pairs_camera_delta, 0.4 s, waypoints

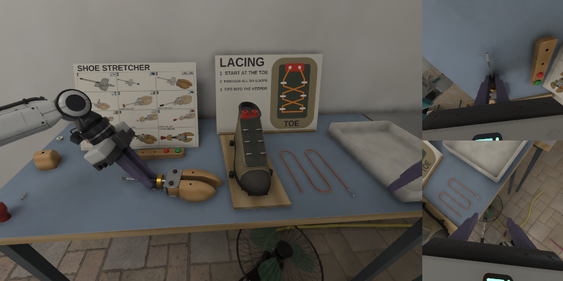R 375 113 329, 13 58 80, 53 64 -55, 84. L -175 111 536, 50 73 47, 8 -58 81, 15. Base. Head 4 36. Camera 428, 0 -81 -58

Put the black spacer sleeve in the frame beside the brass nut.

R: position x=+0 y=+0 z=+0 | L: position x=+0 y=+0 z=+0 rotation rx=+0.0 ry=+0.1 rz=+0.0 grip=+40 | base forward=+0 left=+0 turn_left=+0.0
